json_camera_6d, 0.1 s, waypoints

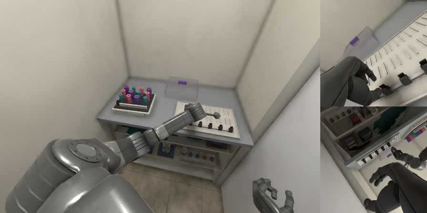R 388 274 443, 78 -41 48, -57 -15 81, 37, tips 15 20 124, 23 73 126, 7 73 125, -10 40 66, -21 39 60. L 192 67 812, -1 62 79, -18 77 -61, 9, tips 15 -30 124, 15 -64 125, 7 -43 74, -10 -41 66, -22 -39 60. Base. Head 44 41. Camera 658, 0 -76 -65
{"right": {"position": [0.388, 0.274, 0.443], "rotation": [0.260, 0.901, 0.347, -0.571, -0.147, 0.808], "gripper": 0.037, "thumb": [0.015, 0.020, 0.124], "index": [0.023, 0.073, 0.126], "middle": [0.007, 0.073, 0.125], "ring": [-0.010, 0.040, 0.066], "little": [-0.021, 0.039, 0.060]}, "left": {"position": [0.192, 0.067, 0.812], "rotation": [0.983, 0.153, -0.102, -0.183, 0.773, -0.607], "gripper": 0.009, "thumb": [0.015, -0.030, 0.124], "index": [0.015, -0.064, 0.125], "middle": [0.007, -0.043, 0.074], "ring": [-0.010, -0.041, 0.066], "little": [-0.022, -0.039, 0.060]}, "base": [0.000, 0.000, 0.000], "head": [0.764, 0.710]}

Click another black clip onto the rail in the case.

{"right": {"position": [0.387, 0.273, 0.443], "rotation": [0.264, 0.898, 0.352, -0.577, -0.145, 0.804], "gripper": 0.039, "thumb": [0.015, 0.020, 0.124], "index": [0.023, 0.074, 0.126], "middle": [0.007, 0.073, 0.125], "ring": [-0.010, 0.040, 0.065], "little": [-0.022, 0.039, 0.059]}, "left": {"position": [0.192, 0.086, 0.826], "rotation": [0.983, 0.152, -0.099, -0.181, 0.773, -0.609], "gripper": 0.010, "thumb": [0.015, -0.031, 0.124], "index": [0.015, -0.063, 0.125], "middle": [0.007, -0.043, 0.074], "ring": [-0.010, -0.041, 0.065], "little": [-0.022, -0.040, 0.059]}, "base": [0.000, 0.000, 0.000], "head": [0.755, 0.711]}
